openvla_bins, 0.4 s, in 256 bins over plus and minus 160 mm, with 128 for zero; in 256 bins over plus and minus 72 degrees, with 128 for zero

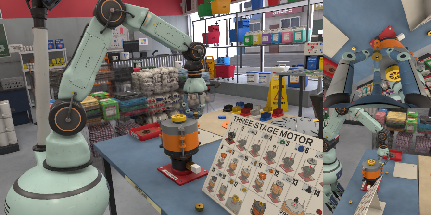R 145 22 1067, 7 97 24, -62 23 -75, 21, tips 0 -19 147, 16 8 147, -16 10 147. Base. Camera 1327, -8 -97 -24

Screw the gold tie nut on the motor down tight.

128 128 128 125 81 116 54 128 122 128 133 132 129 123 131 129 128 128 128
